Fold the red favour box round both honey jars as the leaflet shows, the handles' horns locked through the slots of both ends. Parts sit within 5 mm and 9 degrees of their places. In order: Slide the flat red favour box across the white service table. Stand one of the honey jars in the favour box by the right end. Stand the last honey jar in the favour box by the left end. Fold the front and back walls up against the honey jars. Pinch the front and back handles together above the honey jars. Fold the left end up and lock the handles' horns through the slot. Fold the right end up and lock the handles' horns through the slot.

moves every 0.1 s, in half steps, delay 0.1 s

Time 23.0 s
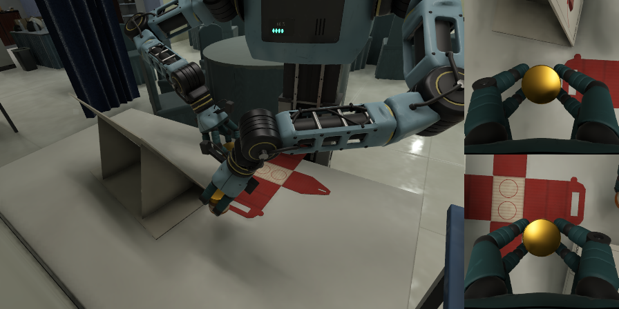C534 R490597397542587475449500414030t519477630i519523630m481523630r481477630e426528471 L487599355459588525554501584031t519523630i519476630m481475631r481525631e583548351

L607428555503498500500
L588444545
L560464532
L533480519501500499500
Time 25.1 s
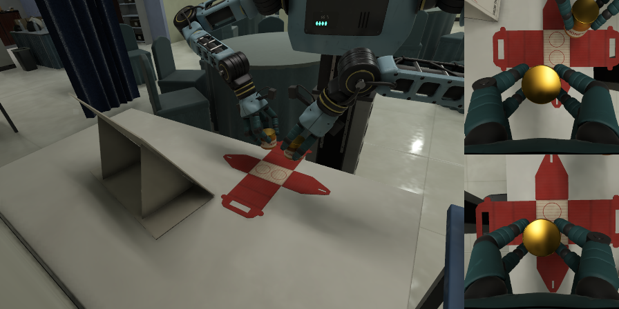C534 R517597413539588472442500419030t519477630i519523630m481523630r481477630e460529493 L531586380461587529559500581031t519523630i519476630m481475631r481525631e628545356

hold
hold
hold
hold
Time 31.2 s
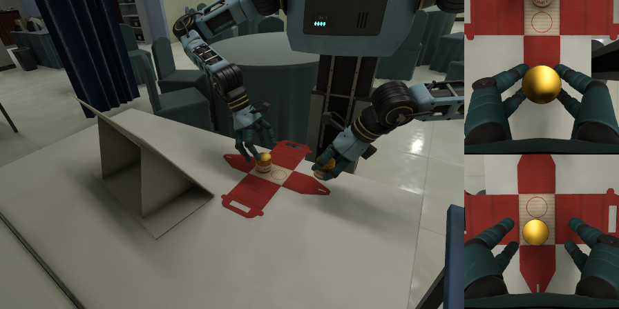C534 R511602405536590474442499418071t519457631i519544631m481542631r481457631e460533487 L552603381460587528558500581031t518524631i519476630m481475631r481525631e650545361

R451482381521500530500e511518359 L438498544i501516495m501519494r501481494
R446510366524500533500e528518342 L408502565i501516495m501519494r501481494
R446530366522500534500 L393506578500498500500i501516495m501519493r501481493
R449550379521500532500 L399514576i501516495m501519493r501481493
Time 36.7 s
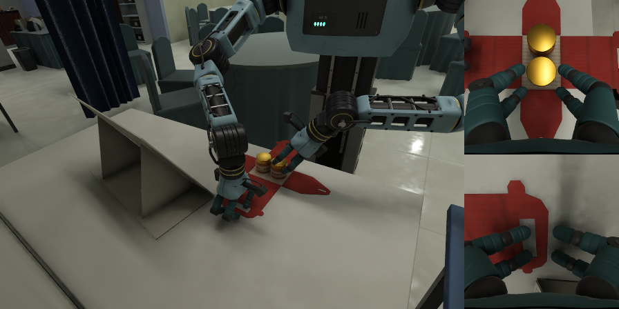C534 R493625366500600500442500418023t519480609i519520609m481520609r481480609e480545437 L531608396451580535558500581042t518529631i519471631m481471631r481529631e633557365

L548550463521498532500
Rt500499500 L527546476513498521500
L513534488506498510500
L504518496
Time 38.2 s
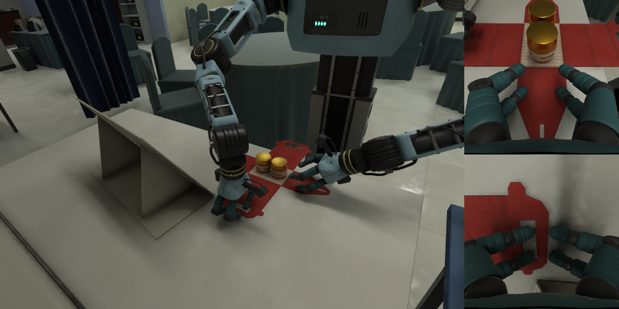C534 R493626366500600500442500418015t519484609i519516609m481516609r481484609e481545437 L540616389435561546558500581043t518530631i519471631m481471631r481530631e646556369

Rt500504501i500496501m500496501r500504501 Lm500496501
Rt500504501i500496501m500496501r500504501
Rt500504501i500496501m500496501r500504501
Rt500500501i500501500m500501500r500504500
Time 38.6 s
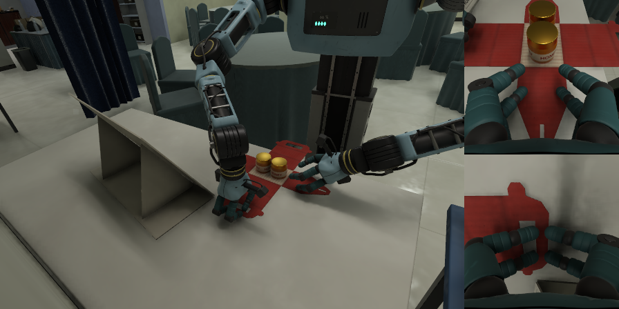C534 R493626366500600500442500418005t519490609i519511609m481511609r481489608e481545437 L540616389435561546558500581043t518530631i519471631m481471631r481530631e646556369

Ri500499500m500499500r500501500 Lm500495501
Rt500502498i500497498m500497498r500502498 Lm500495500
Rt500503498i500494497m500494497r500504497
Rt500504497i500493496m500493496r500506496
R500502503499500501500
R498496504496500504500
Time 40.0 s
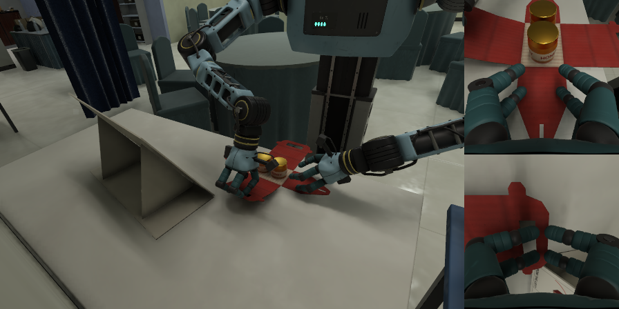C534 R494612368475591466447458426005t519490609i519511609m481511609r481490609e470541448 L540616389436561546558500581043t518530631i519471631m481470631r481530631e647556369

R525440534448500535500
R526446536451500535500e497512530
R525454534456500531500e502514520
R522462531460500527500 Lr500502500
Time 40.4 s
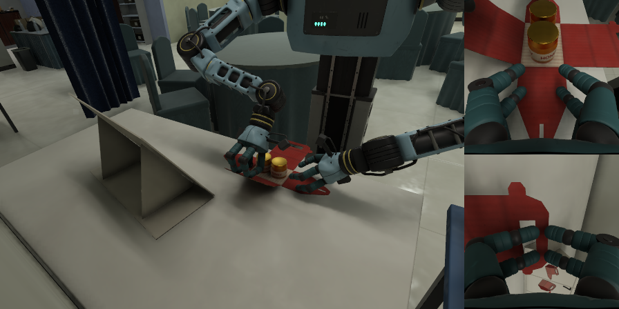C534 R497601373458569441460427444004t519490609i519511609m481511609r481490609e467543456 L540616389436561546558500581043t518530631i519471631m481470631r481530631e646556369

R518472524472500520500
R512482516482500513500
hold
hold
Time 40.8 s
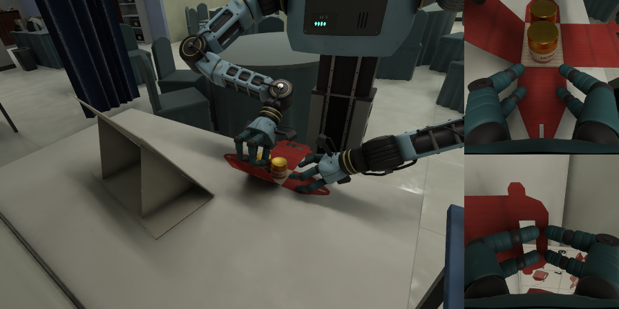C534 R500596376451553431469415457004t519490609i519511609m481511609r481490609e468545458 L540616389435561546558500581043t518530631i519471631m481470631r481530631e646556369

R501498501499500501500
hold
hold
R499502499501500499500t500503498i500495496m500495496r500505496 L503506503
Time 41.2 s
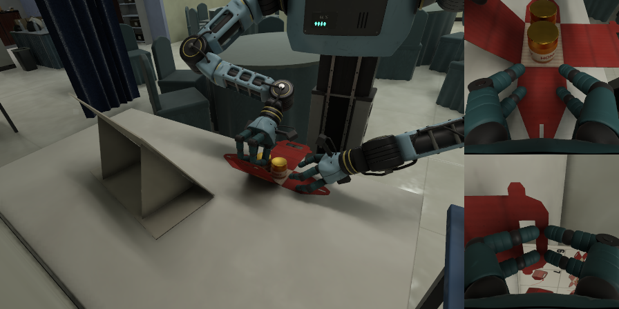C534 R501595377450552430470414458004t519490609i519511609m481511609r481490609e469546458 L540616389435561546558500582043t518530631i519471631m481470631r481530631e647556369

R497504497504500496500t500501500i500498499m500498499r500502499 L505502503501498501500
R494508490512500492500t500499500i500501500m500501500r500499500 L521492508504492510500
R490514485521500487500t500496500i500504500m500504500r500496500 L541480517506482519500
R489520478534500478500t500494500i500506500m500506500r500494500 L567468545511470533500m500499500
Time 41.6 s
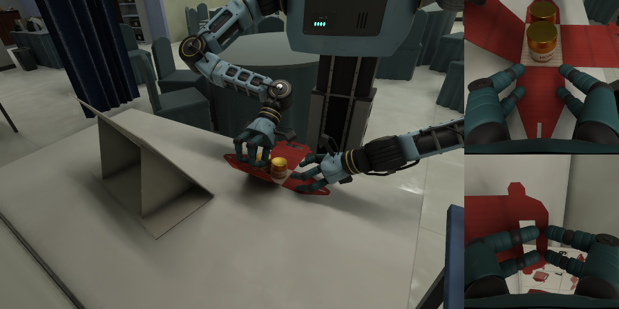C534 R500597375452556433467417454005t519489609i519511609m481511609r481490609e468545458 L541616389432558545556501583043t518530631i519471631m481467632r481531631e648556370

R493522474544500469500t500487500i500513500m500513500r500486500e493472474 L582466572514460543500m500503500r500499500
R496520474548500463500 L584478592516458545500
R499516474546500465500r500492500 L575494594512460540500
R499516477546500465500t500497500 L568504598512462538500
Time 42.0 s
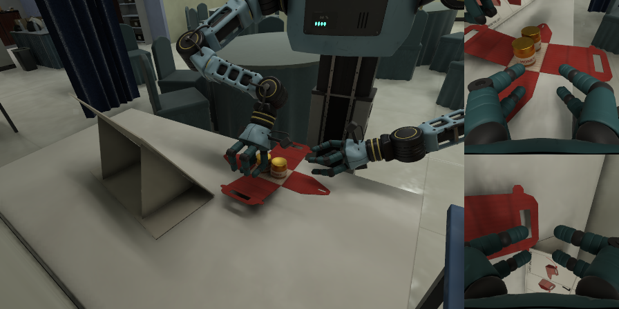C534 R498601371464579450455438436029t519477609i519523610m481523610r481477609e467542454 L554611401413537532536504593043t518530631i519471631m481468632r481531631e667553384

R497518473552500462500 L570514609513460542500e530502751
R498522470559500458500 L571526616514456543500e492492747
R501524467564500454500 L559548608510460539500e455500700
R501524467564500454500 L531568593508468530500e429520635
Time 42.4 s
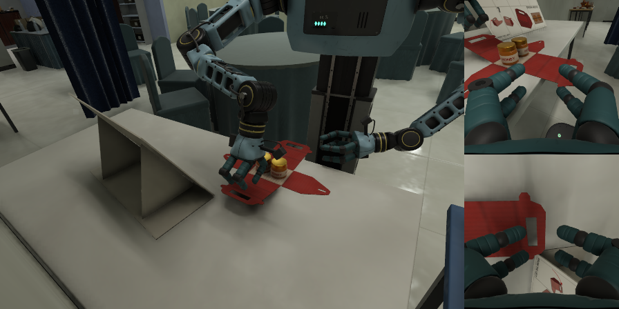C534 R498605367483596479444473421033t519475609i519525610m481525609r481476609e470539446 L565613419401512512512502599043t518530631i519471631m481469632r481530631e674555423

R502522469556500458500 L493586570505482517500
R500518473546500465500 L457592557
R501514483531500475500 L423578546501498501500
R500508494518500487500 L408556541
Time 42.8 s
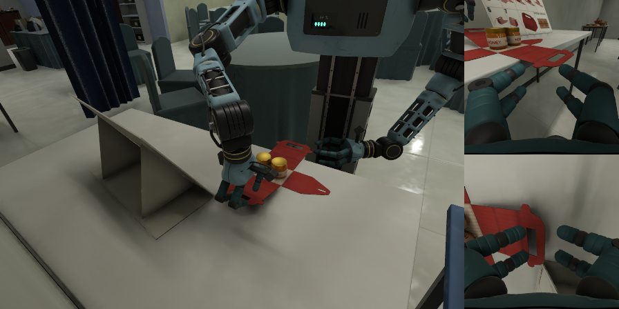C534 R499609362508599512443514419033t519475609i519525610m481525609r481476609e481538431 L564628430400501501501500600043t518530631i519471631m481469632r481530631e660561441

L413530534
L432512526
R499500501500502500500 L459502515
L483500507
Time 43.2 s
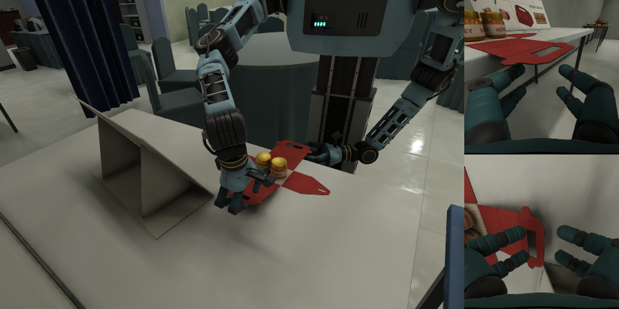C534 R499610361512598517444521420033t519475609i519525610m481525609r481476609e486538426 L550633436400501500500500600043t518530631i519471631m481469632r481530631e646568442

hold
hold
hold
R501506504
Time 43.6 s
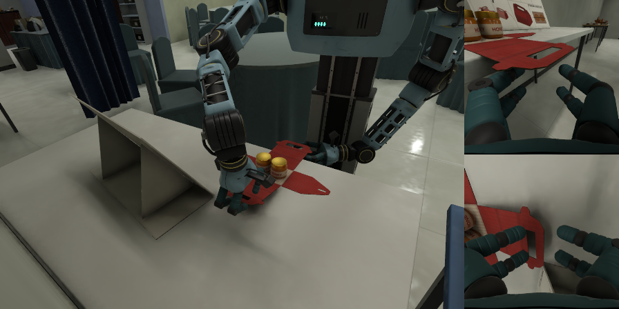C534 R499610361512598517443521420033t519475609i519525610m481525609r481476609e487538426 L549633436400502501501500600043t518530631i519471631m481469632r481530631e645568443

R502514506
R505526509501500499500
R509534513503498497500 L501498501
R517536522506498498500 L501492501
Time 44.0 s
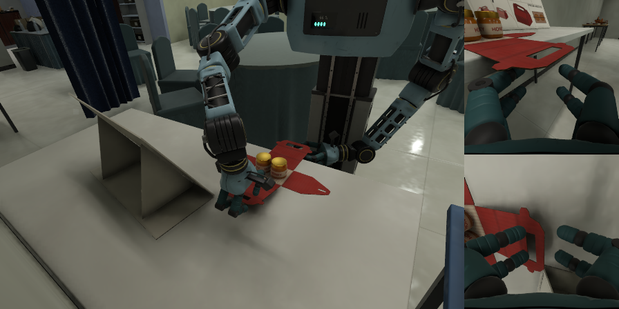C534 R499613362513598517443521421033t519475609i519525610m481525609r481476609e487539426 L549633436400502501501500600043t518530631i519471631m481469632r481530631e645568443

R522530531509500495500 L501484501
R529512539510500494500 L500472500
R531496544512500492500 L500464500
R531476544513500491500 L497458497
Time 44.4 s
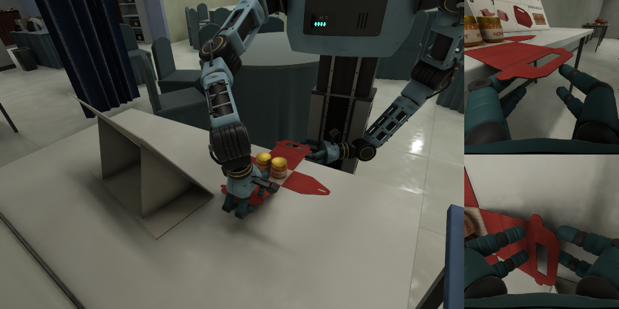C534 R503617367516596522444527422033t519475609i519525610m481525609r481476609e488542428 L549630436400502501501500600043t518530631i519471631m481469632r481530631e647567444

R530462546515500490500e475496520 L496454493
R530454546515500490500e473492518 L492454488
R530452543515500490500 L490454485
R529454541515500490500 L488458484i500499501
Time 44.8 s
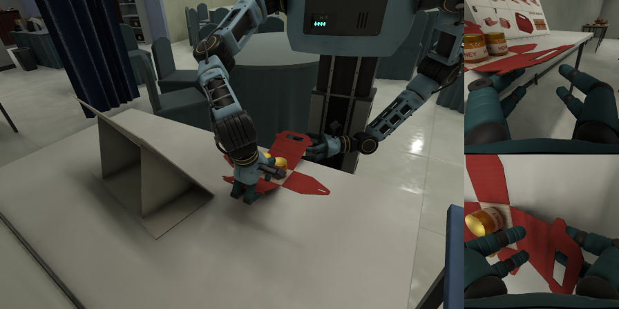C534 R509611375521593530446536424033t519475609i519525610m481525609r481476609e484542431 L548622434400502501501500600043t518530631i519471631m481469632r481530631e651564445

R527456540513500491500 L487460482
R526458538510500491500 L486466478
R525462537510500494500 L484468476m500501499
R527466537509500495500 L483472475
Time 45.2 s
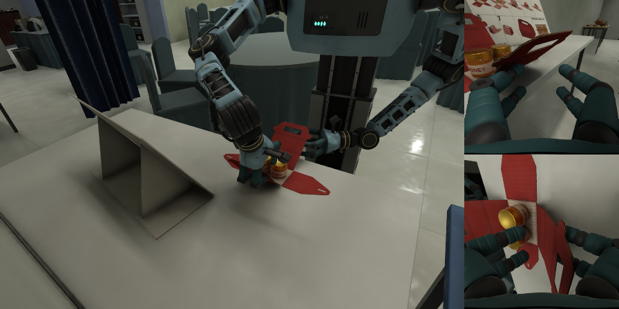C534 R513603382526590536448544427033t519475609i519525610m481525609r481476609e480542434 L545616431400502501501500600043t518530631i519471631m481469632r481530631e654562444

R526468538509500495500 L482474473i500498500
R530472540507500493500 L482478473
R529476541507500493500 L480480475
R527482537506500495500 L482484476e500512476
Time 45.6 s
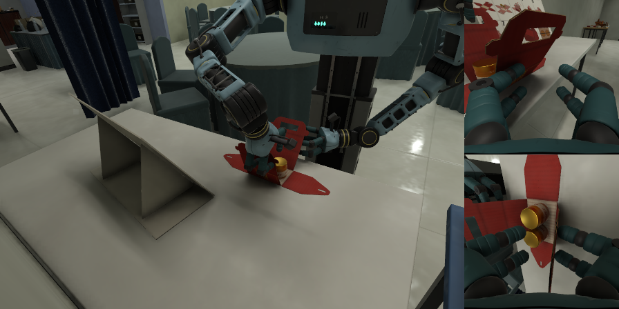C534 R518598389528587540450549429033t519475609i519525610m481525609r481476609e477542438 L542611426400502501501500600043t518530631i519470631m481470631r481530631e655563442

R524486533507500496500 L484488479
R516492524 L490492485
R509494513
R505496506501500499500
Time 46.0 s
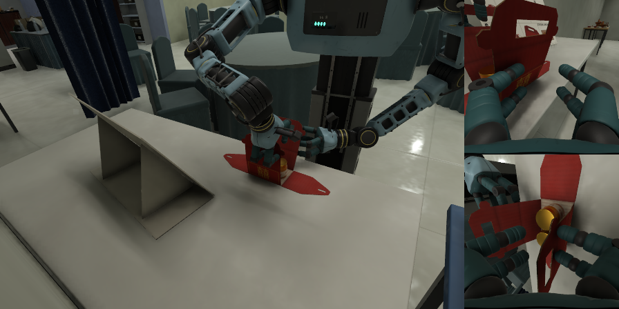C534 R522596394530585543451552431033t519475609i519525610m481525609r481476609e476543440 L539609423400502501501500600044t518530631i519470631m481470631r481530631e655565438

R503498503
hold
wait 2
Rt500495507i500505507m500505507r500495507
Rt500483517i500518517m500518517r500482517
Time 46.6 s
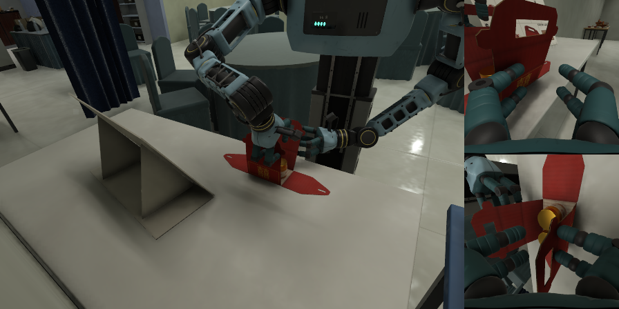C534 R522596394531585543451553431034t519475610i519525610m481525610r481475610e476543440 L539609423400502501501500600044t518530631i519470631m481470631r481530631e655565438

Rt500470520i500532520m500532520r500468520
Rt500467514i500531515m500531515r500468515 Li500500499
Rt500479506i500525506m500525506r500475506
Rt500489500
